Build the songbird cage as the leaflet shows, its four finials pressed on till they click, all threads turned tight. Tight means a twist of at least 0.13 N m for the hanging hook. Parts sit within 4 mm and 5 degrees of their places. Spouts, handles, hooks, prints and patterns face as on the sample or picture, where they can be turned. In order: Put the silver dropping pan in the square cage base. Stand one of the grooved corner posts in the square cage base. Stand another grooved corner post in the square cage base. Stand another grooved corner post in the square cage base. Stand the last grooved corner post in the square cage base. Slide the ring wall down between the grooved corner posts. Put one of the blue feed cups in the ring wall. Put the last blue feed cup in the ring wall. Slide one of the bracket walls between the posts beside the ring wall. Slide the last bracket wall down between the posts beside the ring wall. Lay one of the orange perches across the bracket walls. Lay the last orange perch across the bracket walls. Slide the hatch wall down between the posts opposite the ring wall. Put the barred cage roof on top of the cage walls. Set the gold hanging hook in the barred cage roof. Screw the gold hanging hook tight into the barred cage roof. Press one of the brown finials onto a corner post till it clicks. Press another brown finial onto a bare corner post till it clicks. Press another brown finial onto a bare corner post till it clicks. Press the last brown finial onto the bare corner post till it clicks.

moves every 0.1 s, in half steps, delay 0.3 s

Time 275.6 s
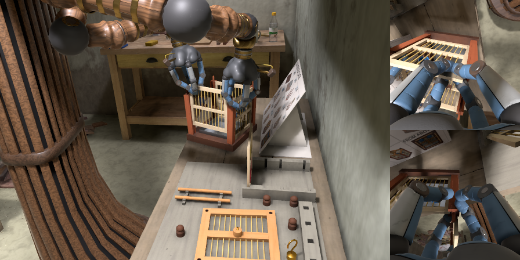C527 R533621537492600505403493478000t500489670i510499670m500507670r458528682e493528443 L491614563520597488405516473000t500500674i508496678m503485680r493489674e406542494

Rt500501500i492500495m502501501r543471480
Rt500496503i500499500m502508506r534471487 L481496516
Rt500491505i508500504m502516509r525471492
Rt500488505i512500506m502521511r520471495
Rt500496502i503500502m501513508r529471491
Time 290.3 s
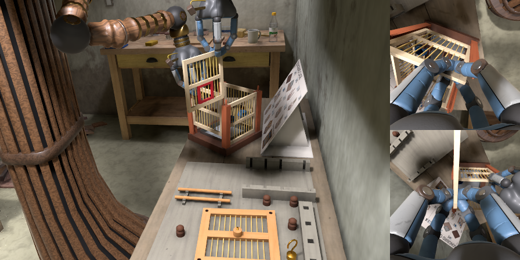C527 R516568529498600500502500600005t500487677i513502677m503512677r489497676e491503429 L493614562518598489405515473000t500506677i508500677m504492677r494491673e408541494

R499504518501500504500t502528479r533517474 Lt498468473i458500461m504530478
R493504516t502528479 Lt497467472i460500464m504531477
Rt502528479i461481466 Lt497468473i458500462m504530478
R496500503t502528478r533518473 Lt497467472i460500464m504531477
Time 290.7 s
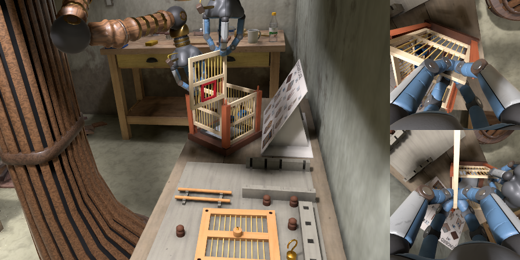C527 R519569532493600501501499600005t500487677i513502677m503512677r489497676e493505433 L493614562518598489405515473000t500506677i507500677m504492677r494491673e408541494

Rt502528478 Lt497467472
Rt503528478i461480465m489461466 Lt497467472
Rt503528479r533519473 Lt497467472m504531478
Rt503528479 Lt497467472
R496502503t503528479i461479465 Lt497467472
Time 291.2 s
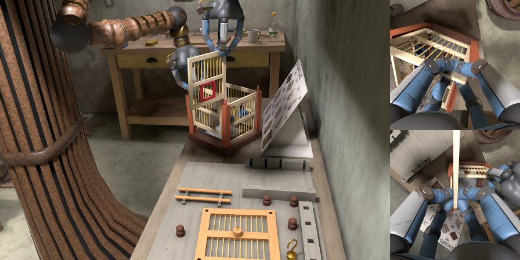C527 R519570533493600501501499600005t500487677i513502677m503512677r489498676e493505433 L493614562518598489405515473000t500506677i508500677m504492677r494491673e408541494

R498506502t503528479r532520473 Lt497467472
R498508502t503528479m488461466 Lt497467472i458500461m505530478
R496508503t503528479 Lt497467472i460500465
R496508503t503528479 Lt497467472
R496506503t503528479r532521473 Lt497467472i458500461
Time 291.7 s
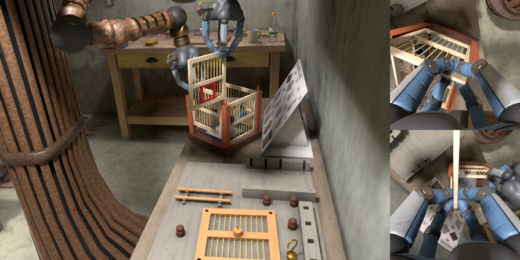C527 R519571533493600501501499600005t500487677i513502677m503513677r489498676e493506433 L493614562518598489405515473000t500506677i508500677m504492677r494491673e408541494

R498506502t503528479 Lt497467472
R498508502t503528479 Lt497467472m505529479
R496508503t503528478m487460466r532522473 Lt497467472
R496508503t503528478e500500500 Lt497467472i460500465m505530478
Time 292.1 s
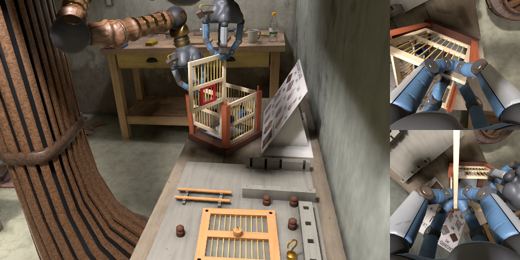C527 R519573533493600501501499600005t500487677i513502677m503513677r489498676e493508433 L493614562518598489405515473000t500506677i507500677m504492677r494491673e408541494

R496508503t503528479 Lt497467471
R498506502t503528479 Lt497467471
R498504502t503528479 Lt497467471
Rt503528479 Lt497467472
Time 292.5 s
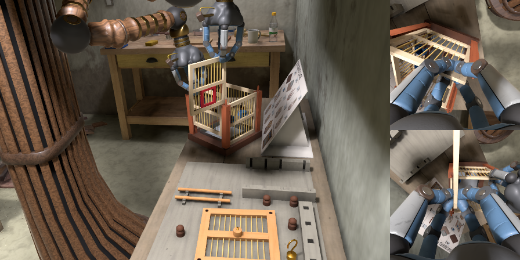C527 R519575533493600501501499600005t500487677i513502677m502513677r489498676e493508433 L493614562518598489405515473000t500506677i508500677m504492677r494491673e408541494

R496498503t504528479 Lt497467472
Rt504528478m486460465 Lt497467472
Rt504528478 Lt497468472i458500461m506529479
Rt504528478 Lt497467472i460500464m505530478
R500498500500500502500t504528478 Lt497467472
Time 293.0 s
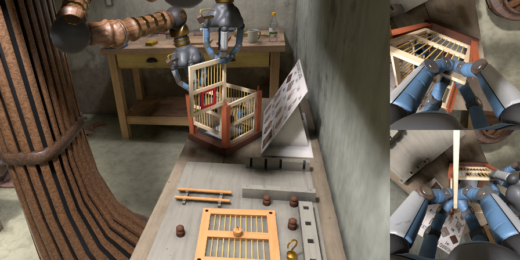C527 R519576533493600501501499600005t500487677i513502677m502513677r489498676e493508433 L493614562518598489405515473000t500506677i508500677m504491677r494491673e408541494

R505498495503500506500t504528478 L498498502t497467473i458500462m506529479
R507498493507500507500t504528478 Lt497467472i460500465m505530478
R508498490507500507500t504528478m485460465 L498498502t496467472
R508500490507500507500t504528478 L498500500t496467471
R509500492507500507500t504528478 Lt496467471
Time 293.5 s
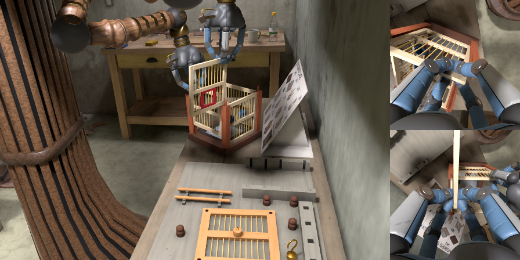C527 R520576531490599504501496600005t500488677i513502677m502513677r489498676e492510431 L493614562518598489405515473000t500506677i508500677m504492677r494491673e408541494

R507500493507500507500t504528478 L498500502t496467471
R507500493507500507500t504528478 L498502502t497467472i458500462m506529479
R507500493507500507500t504528478 Lt496467472i460500464m505530478
R509500492508500509500t504528478 L498504502t496467472
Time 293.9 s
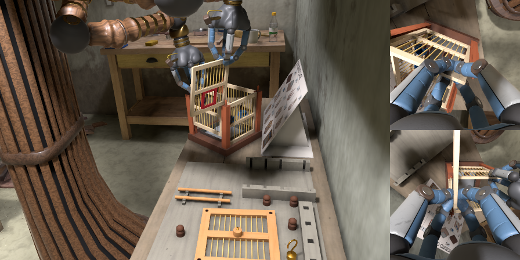C527 R522576529484598510502490599005t500488677i513502677m502513677r489498676e490513428 L493614562519598489405515473000t500506677i508500677m504492677r494491673e407541494

R507502493508500509500t504528478 Lt496467472
R507502493507500507500t504528478m484460465 L498506502t497467472i459500462m506529479
R505500495505500505500t504528478 Lt496467472i460500465m505530479
Rt504528478 Lt496467472
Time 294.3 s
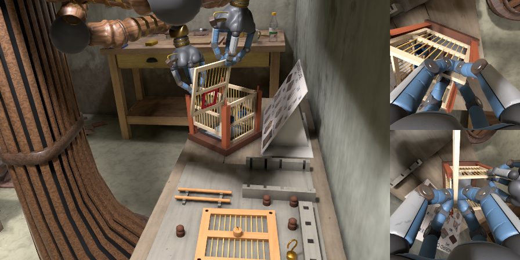C527 R524577527479597516502485599005t500488677i513502677m502513677r489498676e488516426 L493614562519598489405515473000t500506677i508500677m504492677r494491673e407541494

Rt504528478 Lt496467472
Rt505528478 Lt496467472
Rt505529478 Lt496467472
R500500500502500502500t505529478 Lt496467472i459500462m506529479
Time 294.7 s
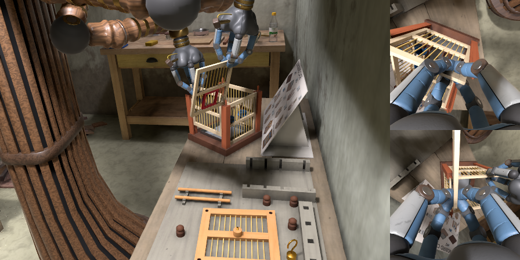C527 R524577526478596517503483599005t500488677i513502677m502513677r489498676e488518425 L493614562519598489405515473000t500505677i507500677m504492677r494491673e407542494

R504502497505500505500t505528478 Lt496467472i460500465
R505502495505500507500t505528478m483460464 Lt496467472
R507504495505500507500t505528478 Lt496467472
R507506493505500505500t505528478 Lt496467472
R506508491505500505500t505528478 Lt496468472i459500462
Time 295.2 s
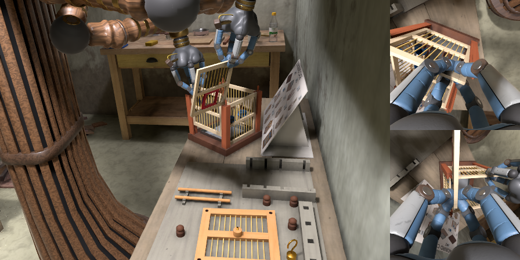C527 R525577525475595520503480598005t500488676i513502677m502513677r489498676e487519425 L493614562519598489405515473000t500505677i507500677m504491677r494491673e407542494

R507508493505500505500t505528479e497504496 Lt496468472
Rt505528479m482459464e500500498 Lt496468472
Rt505528479 Lt496468473
Rt505528479 Lt499470476i459500461m504532477
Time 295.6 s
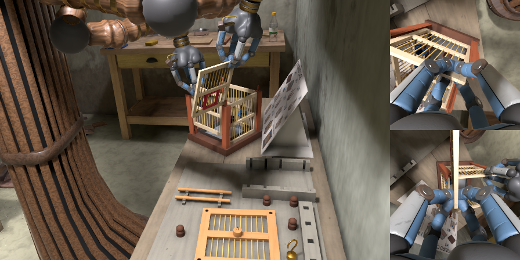C527 R526578525472593523503477597005t500488676i513503677m503513677r489498676e486520424 L493614562519598489405515473000t500505676i507500677m504491677r494491673e407541494

Rt505528479 Lt500472479i461500465m499537469
Rt505528479m481459463 Lt499470476i457500458m504531477
R503506495501500504500t505528479 Lt498468474i461499465m503533475
R505508493t505528479 Lt500471478m499537469
R505508495503502504500t506528479
R502506500503500504500t506528478
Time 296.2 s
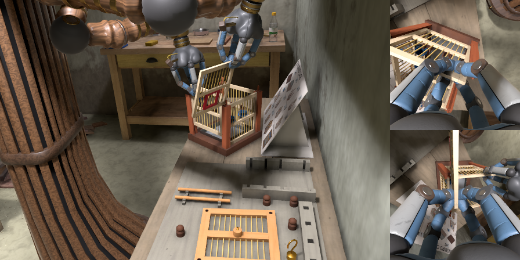C527 R526578524471593524503476597005t500488676i513502677m503513677r489498676e486520424 L493614562519598489405515473000t500506677i507500677m504492677r494491673e408542494

R500506500503500504500t506528478 Lt499469475i456499457m504530478
Rt506528479m481459463 Lt500471477i461499465m499536470
Rt506528479
Rt506528479
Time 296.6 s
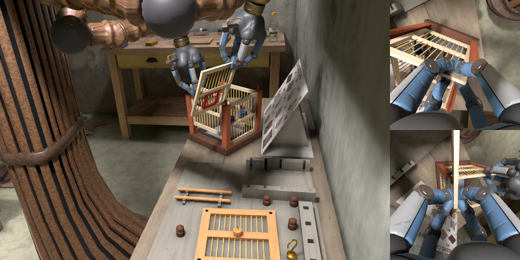C527 R528578523470592525504475597005t500488676i513502677m502513677r489498676e486522423 L493614562519598489405515473000t500507678i507501677m503492677r494492673e408542494

Rt506528479 Lm503532476r530508472
Rt506528479m480459463 Lt499469475i456499457m504530478r530508474
R498506500500500502500t506528479 Lt500471477i461499465m499536469
R500506500503500504500t506528478
R502506500t506528478m480459462 Lm499536470
R502506498502500502500t506528478 Lm503532476r530508472
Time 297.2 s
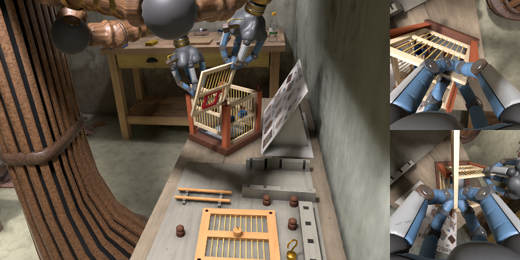C527 R528578523469591526504474596005t500488676i513502677m502513677r489498676e486522423 L493614562519598489405515473000t500506677i507501677m504492677r494491673e408542494

R502506498503500504500t506528478 Lt499469475i457499459m505529479r530508473
R502508498503500504500t506528478r533521472 Lt500471477i461499465m499536470
R502508498t506528478 L498504502t499469475i456499457m504530478
Rt506528479 Lt500471478i461499466m499536470
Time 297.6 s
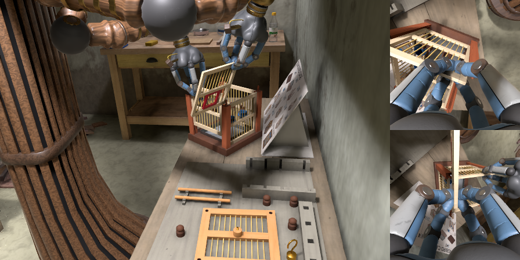C527 R528578522468590528505472596005t500488676i513503677m502513677r489498676e485523423 L493614562519598489405515473000t500506677i507501677m504492677r494491673e408542494

R500506500t506528479
Rt506528479 Lt499469475i456499457m504530478
R500506500500500502500t506528479 Lt498468473i461499465m502532476
Rt506528479 Lt499469475i456499457m504530478
Rt507528479 Lt499469475
